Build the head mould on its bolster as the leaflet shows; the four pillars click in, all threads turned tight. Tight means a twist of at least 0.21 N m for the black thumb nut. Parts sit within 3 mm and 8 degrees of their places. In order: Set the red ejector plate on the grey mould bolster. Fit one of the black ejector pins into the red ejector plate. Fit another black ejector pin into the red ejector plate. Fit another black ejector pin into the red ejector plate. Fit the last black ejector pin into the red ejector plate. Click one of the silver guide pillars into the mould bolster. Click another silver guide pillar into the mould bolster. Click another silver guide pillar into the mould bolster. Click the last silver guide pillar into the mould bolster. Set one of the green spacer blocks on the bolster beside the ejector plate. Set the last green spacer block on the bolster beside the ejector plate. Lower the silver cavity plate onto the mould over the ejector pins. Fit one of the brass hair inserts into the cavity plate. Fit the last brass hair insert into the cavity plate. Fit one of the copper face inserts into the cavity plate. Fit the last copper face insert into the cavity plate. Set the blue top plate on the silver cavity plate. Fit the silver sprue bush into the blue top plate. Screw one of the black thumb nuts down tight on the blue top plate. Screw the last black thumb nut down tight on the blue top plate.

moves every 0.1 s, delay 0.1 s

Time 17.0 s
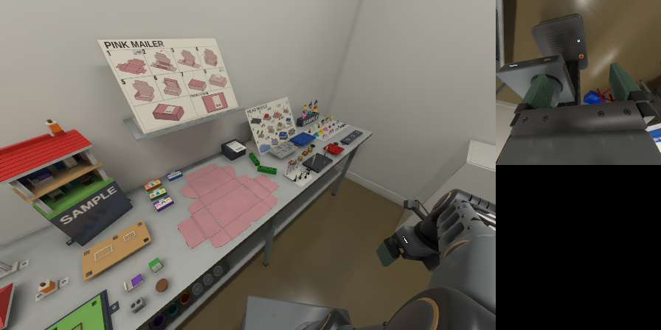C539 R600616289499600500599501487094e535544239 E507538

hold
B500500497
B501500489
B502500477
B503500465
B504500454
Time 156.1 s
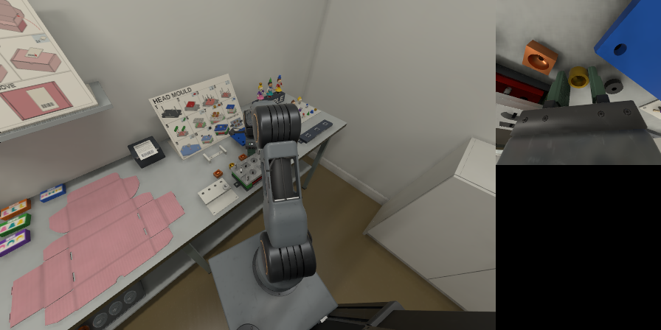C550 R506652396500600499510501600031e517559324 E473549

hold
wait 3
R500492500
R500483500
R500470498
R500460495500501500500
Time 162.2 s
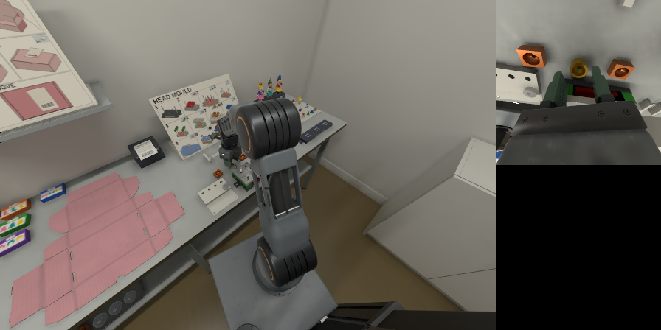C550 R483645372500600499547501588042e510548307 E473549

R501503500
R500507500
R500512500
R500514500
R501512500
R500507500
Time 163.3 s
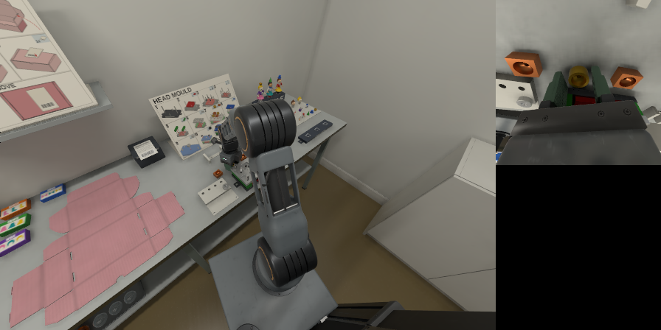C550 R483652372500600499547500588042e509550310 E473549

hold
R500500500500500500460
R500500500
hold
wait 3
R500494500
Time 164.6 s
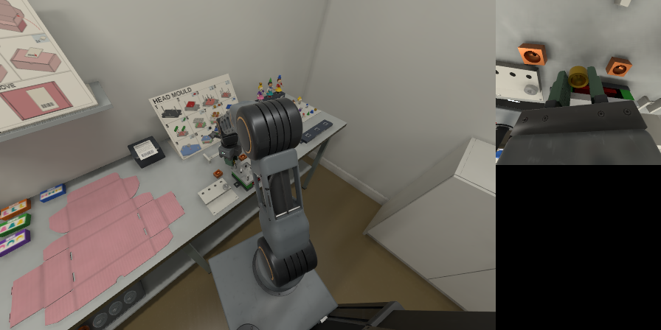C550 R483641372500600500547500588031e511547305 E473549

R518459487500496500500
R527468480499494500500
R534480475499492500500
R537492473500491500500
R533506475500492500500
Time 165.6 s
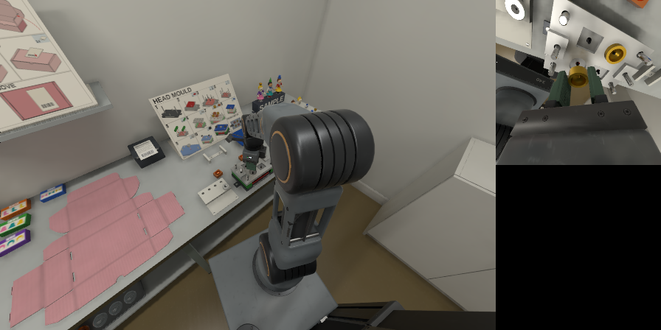C550 R506631354500600500529500596031e522538283 E473549

R500507499
hold
hold
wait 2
R500500500
R500502501
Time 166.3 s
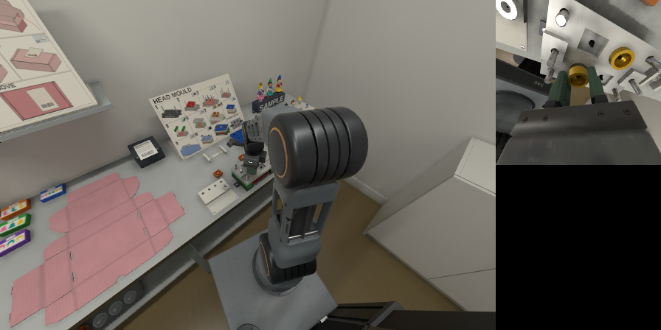C550 R507635354500600500529500596031e522539284 E473549

R500504501499500500500
R500504500
R500505500
R500505500
R500505500
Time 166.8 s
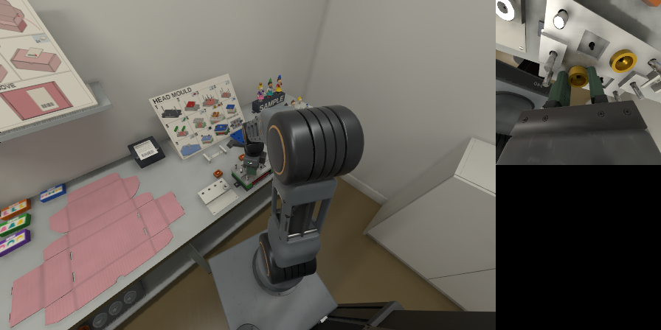C550 R507637354500600499529501596031e521539286 E473549

R500503500
R500502500
hold
hold
R500500500500500500510
R500500500500499500504
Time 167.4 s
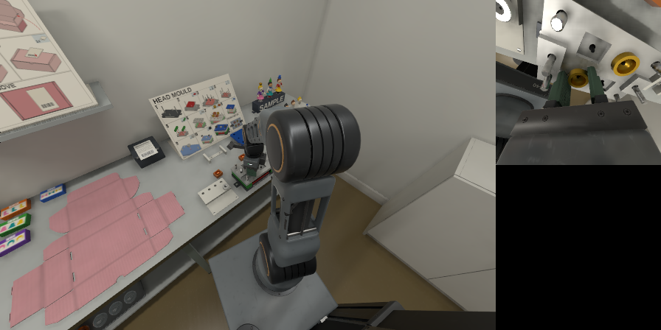C550 R507639354500600499529501596031e521539287 E473549

hold
hold
hold
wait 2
R500494500
R500487500
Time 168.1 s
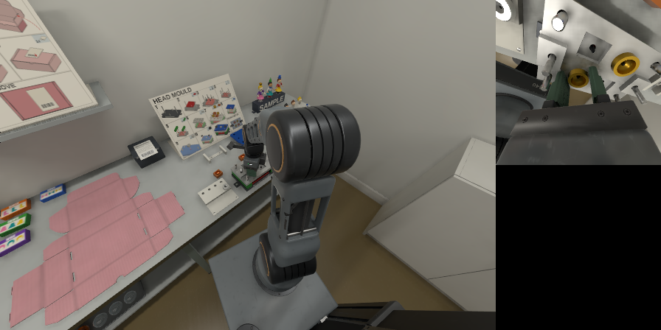C550 R507639354500600499529501596035e521539287 E473549

R499478503500498500500
R497472507500494500500
R495474512500489500500
R494480517500485500503
R493489520500483500500
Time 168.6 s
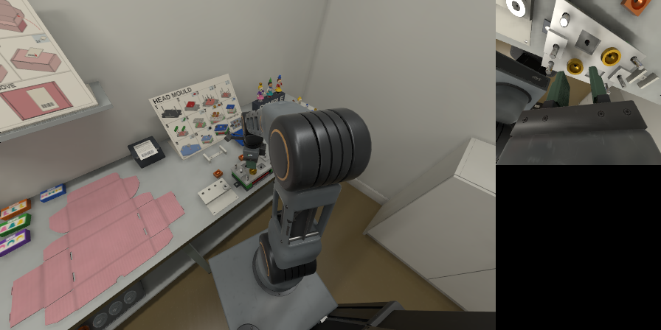C550 R505627357500600499520501598035e522539284 E473549

R493495520500483500500
R493499520500483500500
R493502520500482500500
R493503520500482500500
R493504520500483500500
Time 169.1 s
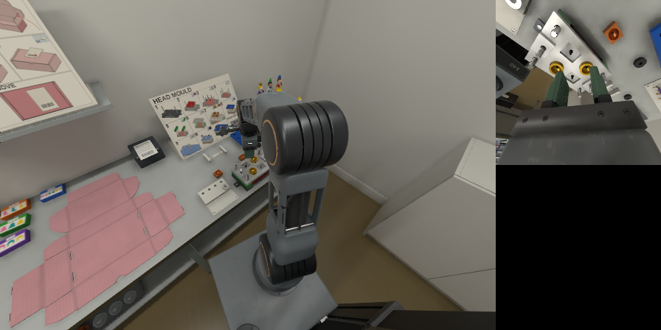C550 R502625368500600499487501599038e520541292 E473549

R493505520500483500500
R492507520500482500500
R492510520501483501500
R493514519501484501500
R494520518500484500500
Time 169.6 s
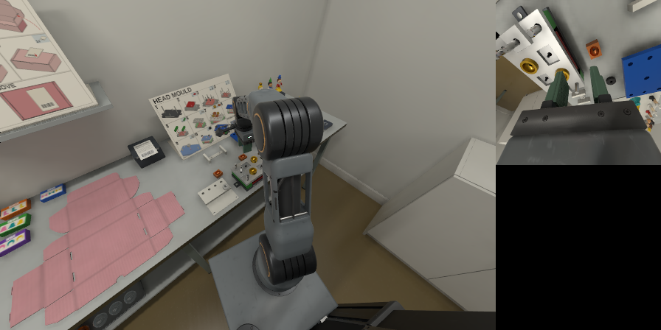C550 R498628379500600499455501590038e517545303 E473549

R494525516500486500500
R496528512500490500500
R498527507500494500500
R499521503501497500500
R499514501
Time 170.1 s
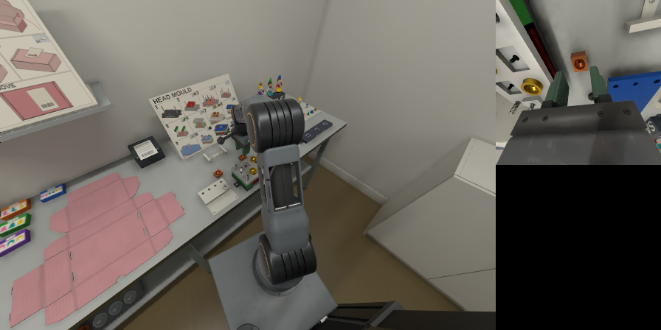C550 R495642386500600499437501577038e514552314 E473549

R500506500
R500502500500500500500
hold
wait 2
R500503500
R500508500
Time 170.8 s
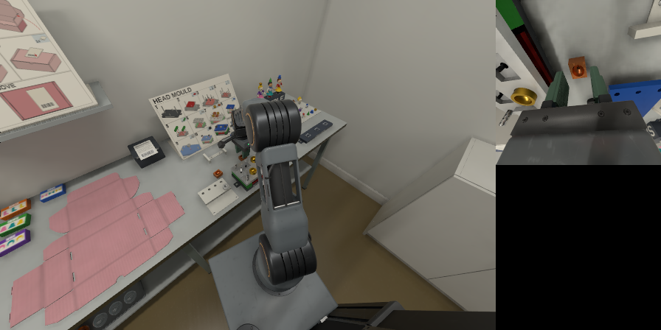C550 R495645386500600499436500577038e514553315 E473549

R500512500
R500513500
R500511500
R500507500
R500503500
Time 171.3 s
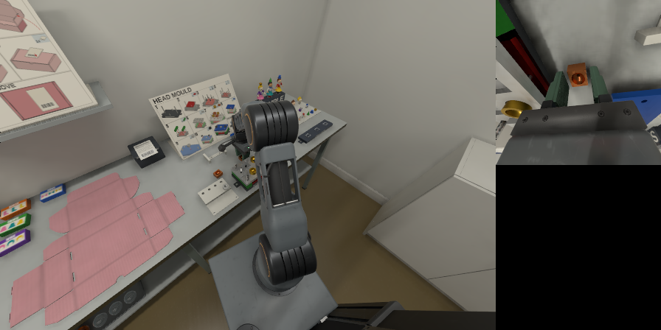C550 R495651386500600499436500577038e513554317 E473549

hold
R500500500500500500462
hold
hold
hold
hold
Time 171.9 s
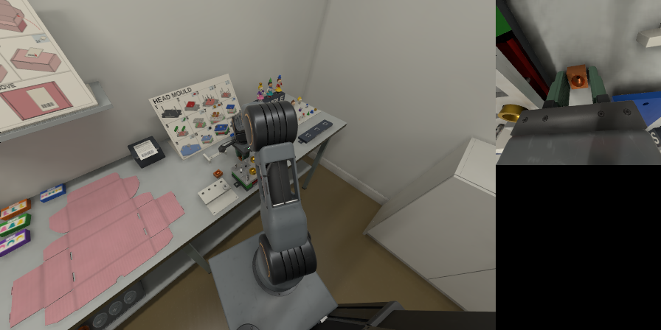C550 R495652386500600499436500577030e513555318 E473549

hold
hold
hold
R500493500
R501485500
R501472499
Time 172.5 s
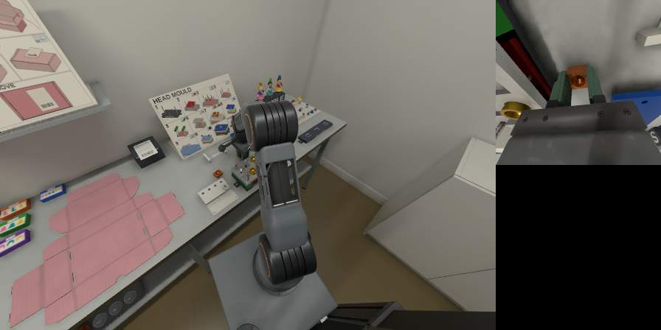C550 R495650386500600499436500577028e513554317 E473549

R501461495
R502458485
R505463473
R507476462499501500500
R507488457
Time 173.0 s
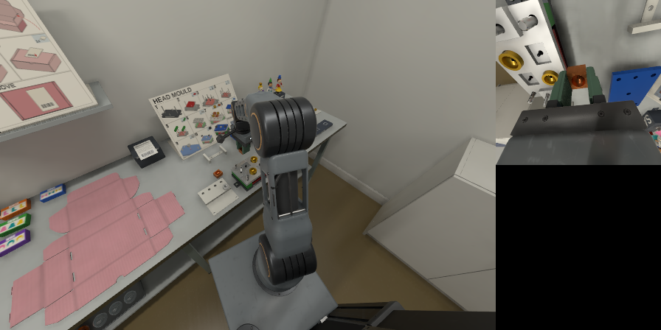C550 R497631378500600500436500577028e516546305 E473549

R506503463
R505513473
R502516485
R501512494
R500507499
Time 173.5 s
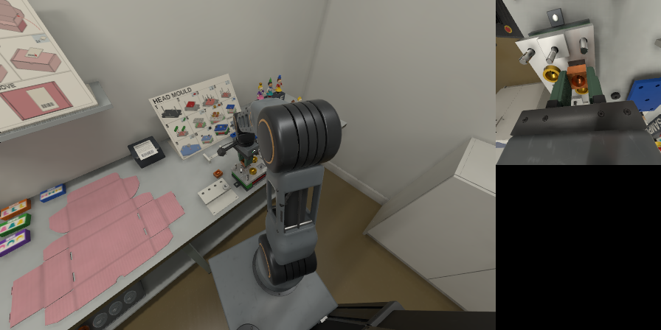C550 R499634363500600499437501577028e519541293 E473549

R500502500
hold
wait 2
R500501500
R500503500501500500500
R500504500
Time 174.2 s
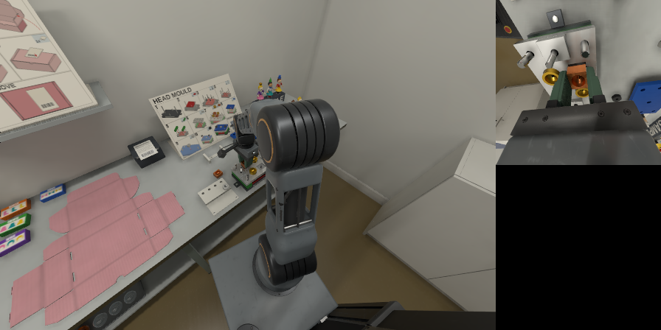C550 R499636363500600499437501577028e518541293 E473549

R499504500
R500504500
R500505500
R500506500
R500504500
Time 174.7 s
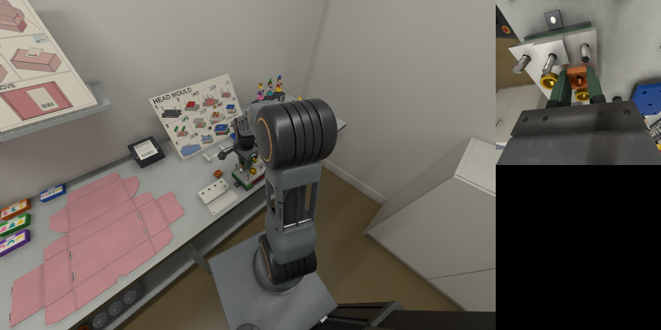C550 R499639363500600500437500577028e518542294 E473549

hold
hold
R500501500500500500510
R500501500500500500504
hold
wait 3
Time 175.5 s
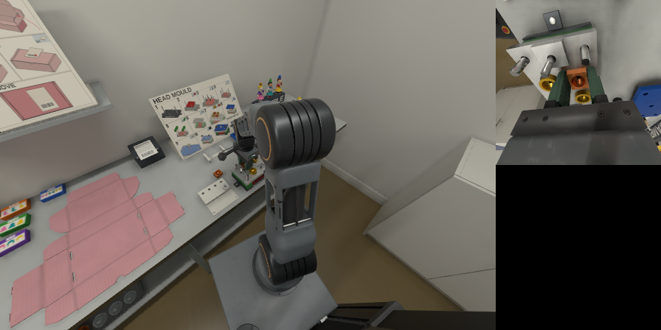C550 R499639363500600500437500577032e518542295 E473549

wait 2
R500494500
R500487500
R498477500
R495470500
R488469499500499500500
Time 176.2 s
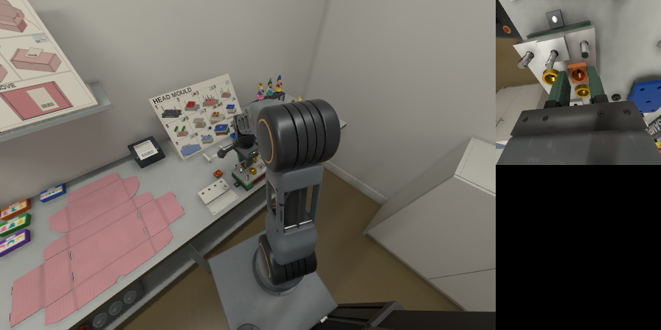C550 R499634363500600500437500577032e519541292 E473549

R479475499500498500503
R468487498500496500500
R460499497499495500500
R456510497499495500500
R457519498500496500500
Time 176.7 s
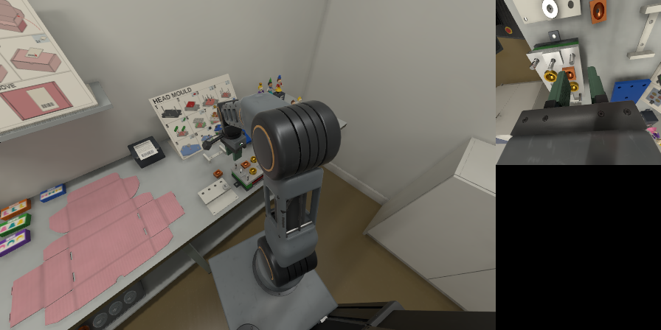C550 R485624362500600500433500574032e516541291 E473549

R465529498500496501500
R473534499500497501500
R483533499
R491529499
R497521499500499501500
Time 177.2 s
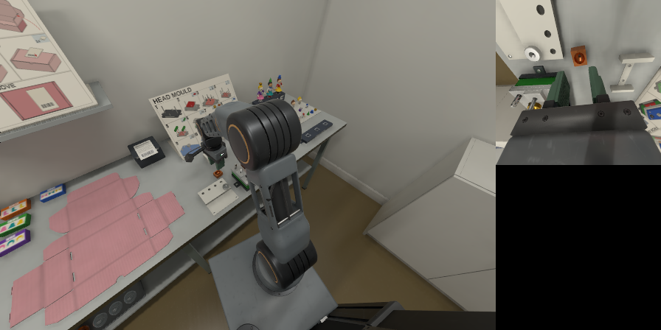C550 R468639361500600499428501570035e507545299 E473549

R499513500
R500506500
R501502500
hold
hold
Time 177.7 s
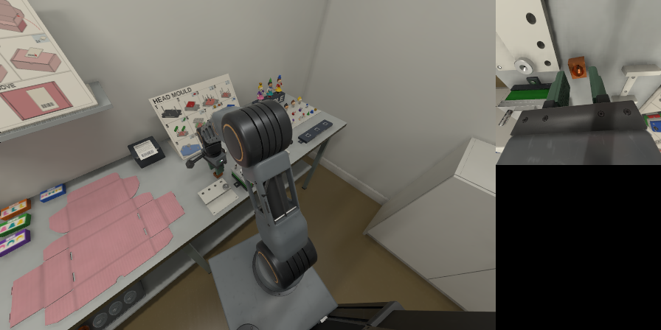C550 R467645361500600499428500569035e505547302 E473549

hold
R500503500
R500508500
R500512500
R500514500500500499500
R500511500
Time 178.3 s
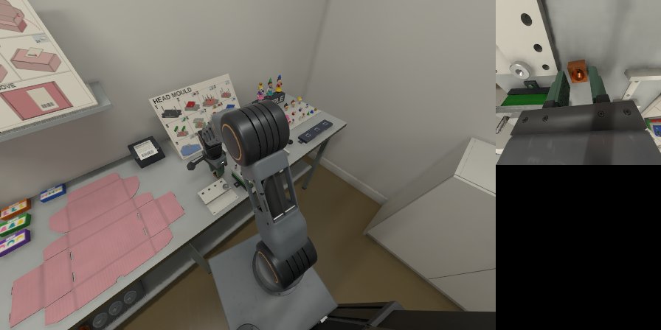C550 R467649361500600499428500569035e504548303 E473549

R499507500
R500503500
hold
R500500500500500500466
hold
hold
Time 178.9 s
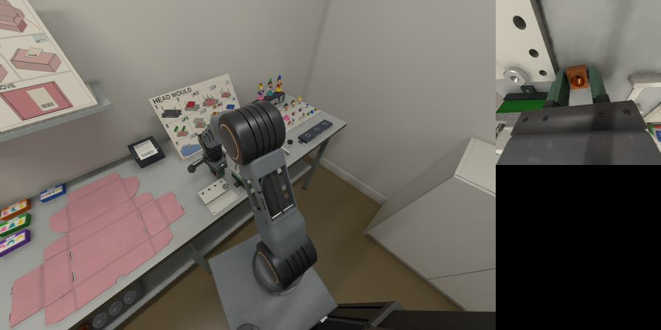C550 R467652361500600499428501569035e503549305 E473549

hold
hold
hold
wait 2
R500494500
R501486500
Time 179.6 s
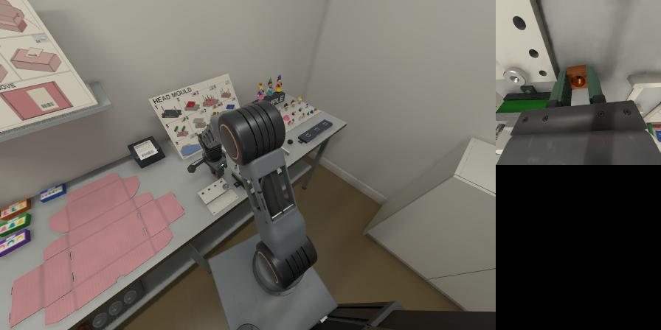C550 R467652361501600499428501569028e503549305 E473549

R502474500
R505464500500501500500
R512458500
R520457500500501500500
R529463500500502500500
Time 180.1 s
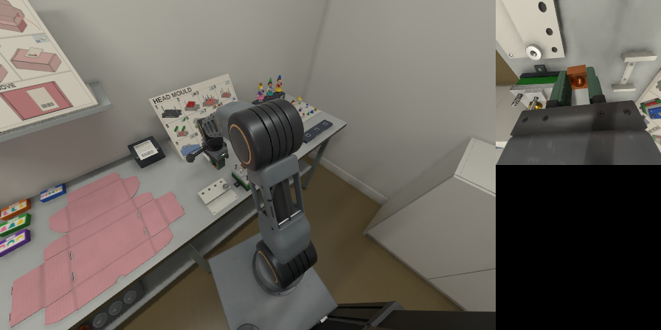C550 R471634361500600499429501570028e508544298 E473549

R538470501500503500500
R545480501500503500500
R549489501500504500500
R550497500500504499500
R550502500500503499500
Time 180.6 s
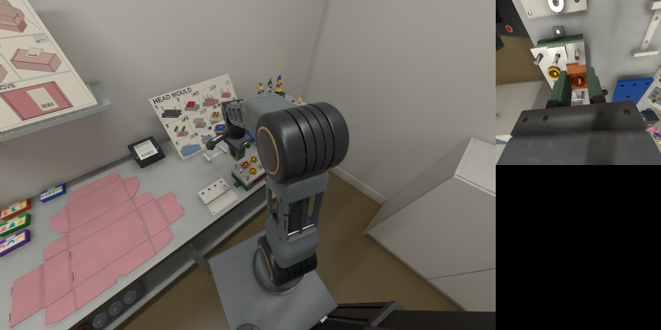C550 R493622361499600500433500574028e518540288 E473549

R547510500500503499500
R543517501500503499500
R530524501
R518526501500501500500
R509521500500501500500
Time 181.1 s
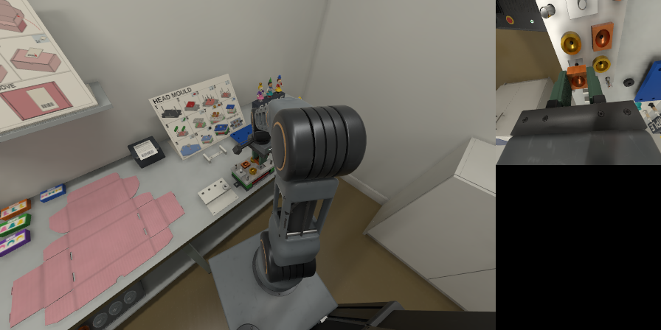C550 R514630361500600500436500577028e523539287 E473549

R503514500
R500507500
R500502500
hold
hold
hold
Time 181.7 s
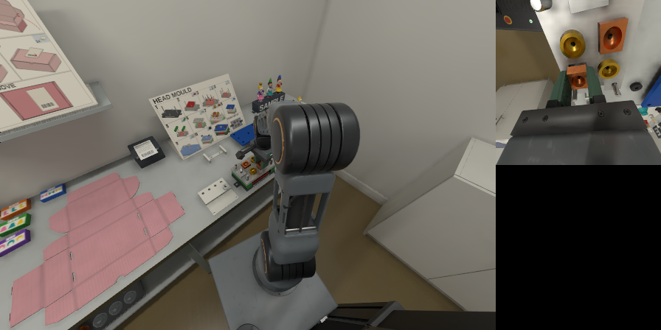C550 R516636361500600500437500577028e523540290 E473549

R500501500
R499503500
R499504500
R500504500500500499500
R500504500
R500505500
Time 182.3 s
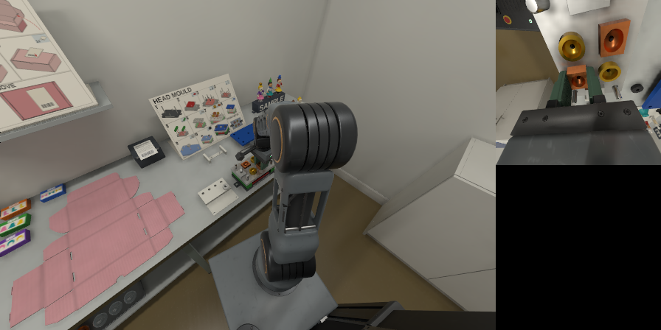C550 R516637361501600500437501577028e523540291 E473549

R500506500
R500504500
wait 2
R500501500500500500510
R500501500500500500504
hold
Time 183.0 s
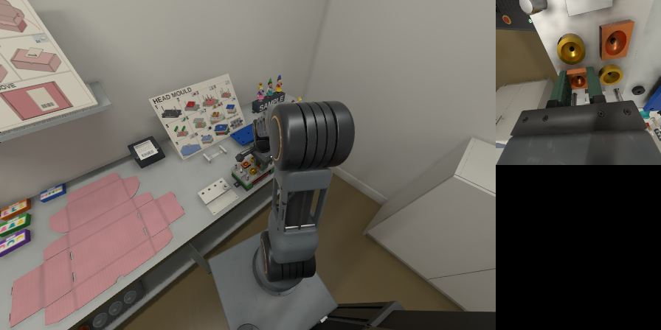C550 R516639361501600500437501577028e523541292 E473549

hold
hold
hold
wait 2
R500494500
R500486501
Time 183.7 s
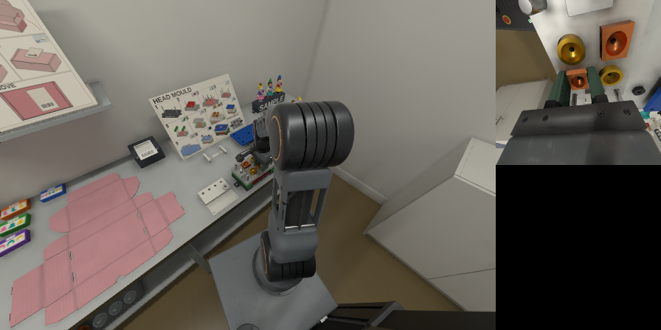C550 R516640361501600500437501578032e523541292 E473549

R500474504501500499500
R499466510502500498500
R498468522504500495500
R496476536507500491531
R495488547510500488500
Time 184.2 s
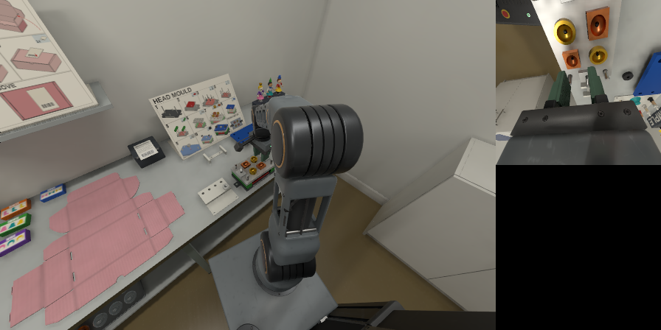C550 R515626367504600503437500577032e523540289 E473549

R495497552511500487500
R495504554511500487500
R495509554512500487500
R495512554512500486500
R495514553512500486500
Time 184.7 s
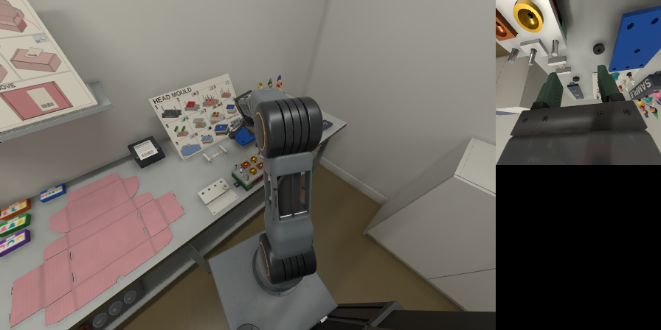C550 R513625394528594521437501578063e517546306 E473549

R494517551512499487500
R495519548511499488500
R496522540509500490500
R497523529507500493500
R498519516504499496500
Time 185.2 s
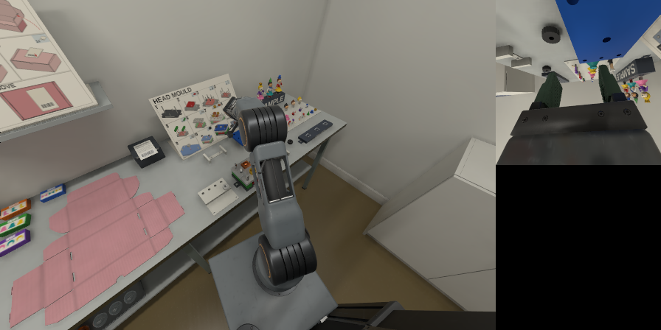C550 R511634419548579538437501578063e509562325 E473549

R499514506
R500508501
hold
hold
hold
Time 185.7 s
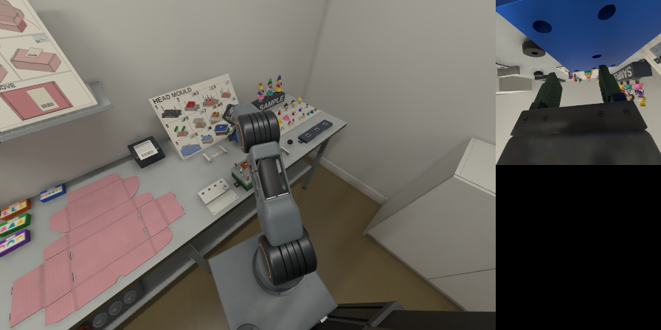C550 R510640424550576541437500577063e507567329 E473549

hold
R500501500501500500490
R500503500
R500505500
R500506500
R500506500
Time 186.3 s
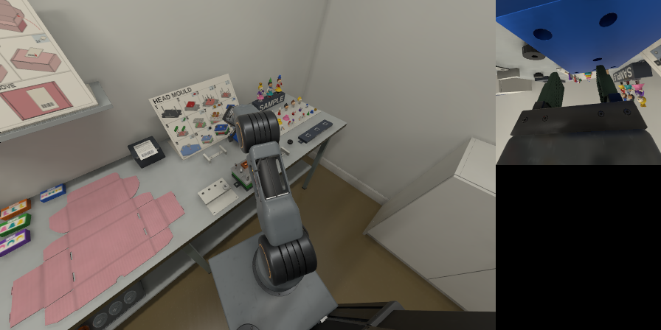C550 R510642424550576542437500577053e507567329 E473549

R500506500
R500506500
R500505500
R500503500
hold
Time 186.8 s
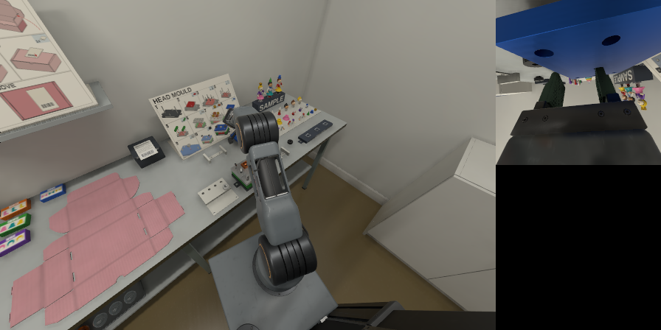C550 R510645424551576542437500577053e507568330 E473549

hold
R500500500500500500460
R500500500500500500460
R500500500500500500460
hold
R500500500500500500460
R500500500500500500490
R500500500500500500490
R500500500500500500490
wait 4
R500495500
R500488498
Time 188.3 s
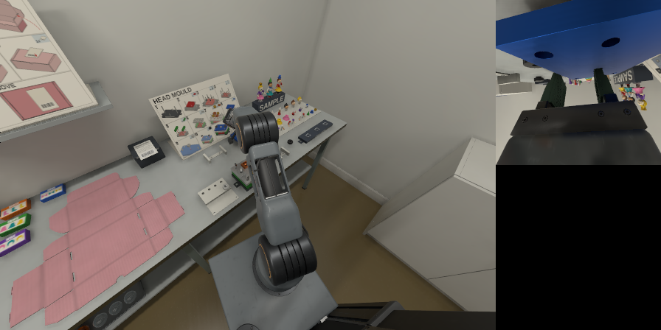C550 R510645424551576542437500577048e507569330 E473549

R500476493
R501469485
R502465473
R503467461
R503472453
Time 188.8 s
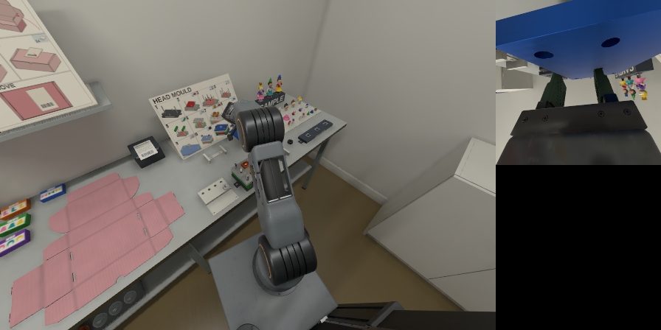C550 R511633417551576541437500577048e509560322 E473549

R504479450
R505484448
R505486447
R504487446
R504489447
